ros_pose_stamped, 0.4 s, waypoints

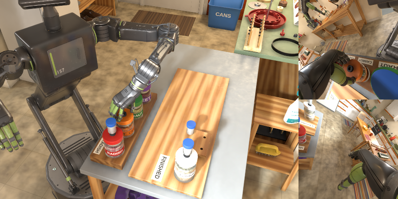R 357 -351 281, 0 0 -100, 100 0 0, 96, tips 15 -12 123, 21 106 124, 4 106 125, -13 107 122, -28 104 102. L 408 50 148, 1 -2 -100, 25 97 -2, 57, tips 14 -10 124, 21 -83 126, 4 -80 124, -12 -83 121, -27 -81 111. Base. Camera 1111 -414 991, -56 48 -68, 65 76 0
right_pose: {position: {x: 0.3575, y: -0.3513, z: 0.2812}, orientation: {x: -0.707, y: -0.707, z: -0.001, w: 0.000}}
right_gripper: {position: 0.0960}
right_thumb: {thumb_x: 0.0149, thumb_y: -0.0120, thumb_z: 0.1231}
right_index: {index_x: 0.0211, index_y: 0.1056, index_z: 0.1242}
right_middle: {middle_x: 0.0039, middle_y: 0.1063, middle_z: 0.1253}
right_ring: {ring_x: -0.0125, ring_y: 0.1067, ring_z: 0.1216}
right_little: {little_x: -0.0281, little_y: 0.1044, little_z: 0.1022}
left_pose: {position: {x: 0.4083, y: 0.0504, z: 0.1475}, orientation: {x: 0.127, y: 0.992, z: -0.012, w: 0.005}}
left_gripper: {position: 0.0566}
left_thumb: {thumb_x: 0.0144, thumb_y: -0.0098, thumb_z: 0.1244}
left_index: {index_x: 0.0213, index_y: -0.0829, index_z: 0.1255}
left_middle: {middle_x: 0.0039, middle_y: -0.0800, middle_z: 0.1242}
left_ring: {ring_x: -0.0121, ring_y: -0.0830, ring_z: 0.1214}
left_little: {little_x: -0.0268, little_y: -0.0813, little_z: 0.1112}
base: {forward: 0.0000, left: 0.0000, turn_left: 0.000}

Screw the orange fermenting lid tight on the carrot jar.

right_pose: {position: {x: 0.3596, y: -0.3529, z: 0.2800}, orientation: {x: -0.707, y: -0.707, z: 0.000, w: 0.001}}
left_pose: {position: {x: 0.4085, y: 0.0502, z: 0.1300}, orientation: {x: 0.490, y: 0.872, z: -0.010, w: -0.003}}
left_gripper: {position: 0.0568}
left_thumb: {thumb_x: 0.0016, thumb_y: -0.0143, thumb_z: 0.1232}
left_index: {index_x: 0.0210, index_y: -0.0830, index_z: 0.1256}
left_middle: {middle_x: 0.0072, middle_y: -0.0890, middle_z: 0.1280}
left_ring: {ring_x: -0.0121, ring_y: -0.0829, ring_z: 0.1214}
left_little: {little_x: -0.0279, little_y: -0.0851, little_z: 0.1090}
base: {forward: 0.0002, left: -0.0002, turn_left: -0.001}
